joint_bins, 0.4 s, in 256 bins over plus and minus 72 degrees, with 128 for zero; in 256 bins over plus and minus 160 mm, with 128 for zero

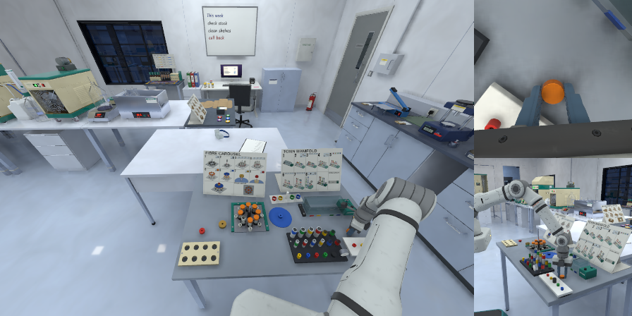R joints 28 66 77 0 37 -91, 617 -296 15, -1 0 -100, 89 -45 -1, 28. Torso joints 592. Base. Camera 7 174 857, 77 22 -60, 28 -96 0

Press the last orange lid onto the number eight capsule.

127 117 136 130 131 128 36 128 128 128 128
